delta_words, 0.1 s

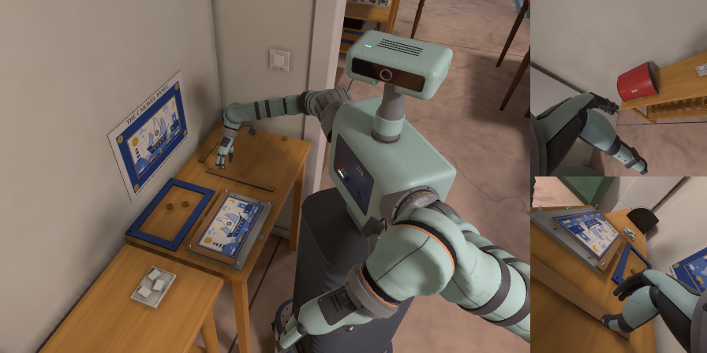R -153 1025 1129, 1 100 -1, -51 0 -86, 35, tips 13 15 104, 18 63 105, 4 64 105. L 69 516 220, 0 100 0, 95 0 31, 81, tips 13 10 103, 18 -89 104, 3 -90 105. Base. Camera 1092, 0 70 72, 100 0 0

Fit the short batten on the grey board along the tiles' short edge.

R left 19 down 1 away 29 tipaway 1 cw 16 open 1t500500500i500501500m500501500 L right 0 tipaway 0 B500500500
